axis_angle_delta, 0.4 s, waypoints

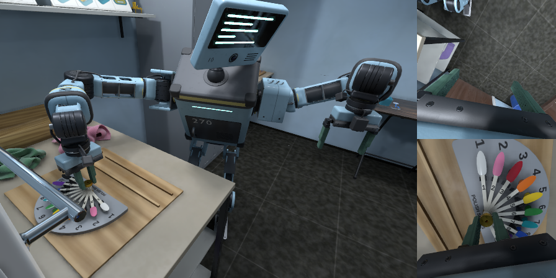R 564 -332 65, 0 0 -100, 92 -38 0, 26. L 391 436 231, 0 0 -100, 0 100 0, 110. Base. Camera 1006 107 548, -86 -12 -50, -17 98 7

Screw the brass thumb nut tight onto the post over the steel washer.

right rotation: 0.00 0.01 -1.00 0.4; gripper: 4.5
base: 0.0 0.0 0.0
